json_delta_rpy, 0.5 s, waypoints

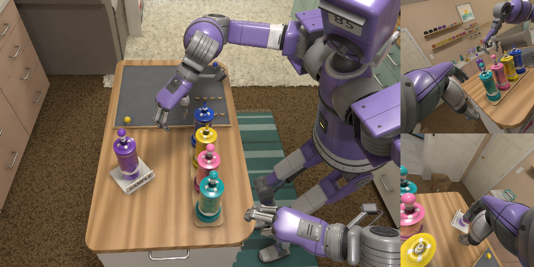R 532 -34 209, 0 0 -100, 90 44 0, 43, tips 15 18 124, 23 75 125, 6 76 125, -10 40 66. L 381 322 224, 21 -36 -91, -80 47 -38, 85, tips 15 4 124, 24 -97 125, 7 -97 125, -10 -40 66. Base. Camera 622 542 849, -18 -62 -76, -97 23 5

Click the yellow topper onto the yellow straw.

{"right": {"position": {"x": 97.7, "y": -148.5, "z": -94.6}, "rotation": {"roll": -0.1, "pitch": -0.4, "yaw": -10.5}, "grip": 0.45, "thumb": {"thumb_x": 0.0, "thumb_y": -0.6, "thumb_z": 0.5}, "middle": {"middle_x": 0.0, "middle_y": 0.7, "middle_z": 0.3}, "ring": {"ring_x": -0.1, "ring_y": 0.5, "ring_z": -0.4}}, "left": {"position": {"x": 0.1, "y": 0.1, "z": -0.2}, "thumb": {"thumb_x": 0.1, "thumb_y": -0.1, "thumb_z": 0.0}, "index": {"index_x": 0.0, "index_y": -0.2, "index_z": 0.0}, "middle": {"middle_x": 0.0, "middle_y": 0.1, "middle_z": 0.0}, "ring": {"ring_x": 0.0, "ring_y": 0.0, "ring_z": 0.1}}, "base": {"forward": 0.0, "left": -0.2, "turn_left": 0.0}}
